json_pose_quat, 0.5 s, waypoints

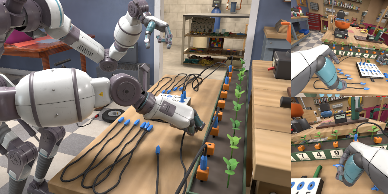R 944 -160 28, 14 63 -77, 98 -21 1, 0, tips 24 45 133, 27 72 135, 9 56 78. L 695 286 198, 17 -62 -77, -96 -27 0, 50, tips 21 -10 153, 22 -106 155, 9 -54 92. Base. Camera 1084 -857 409, -35 86 -37, 93 37 0
{"right": {"position": [0.944, -0.160, 0.028], "rotation": [0.212, -0.730, -0.592, -0.269], "gripper": 0.000, "thumb": [0.024, 0.045, 0.133], "index": [0.027, 0.072, 0.135], "middle": [0.009, 0.056, 0.078]}, "left": {"position": [0.695, 0.286, 0.198], "rotation": [0.206, 0.748, -0.569, 0.272], "gripper": 0.050, "thumb": [0.021, -0.010, 0.153], "index": [0.022, -0.106, 0.155], "middle": [0.009, -0.054, 0.092]}, "base": [0.000, 0.000, 0.000]}

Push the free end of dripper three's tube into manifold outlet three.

{"right": {"position": [0.943, -0.156, 0.043], "rotation": [0.179, -0.704, -0.629, -0.277], "thumb": [0.025, 0.051, 0.131], "index": [0.028, 0.065, 0.132]}, "left": {"thumb": [0.022, -0.010, 0.153], "middle": [0.009, -0.055, 0.092]}}
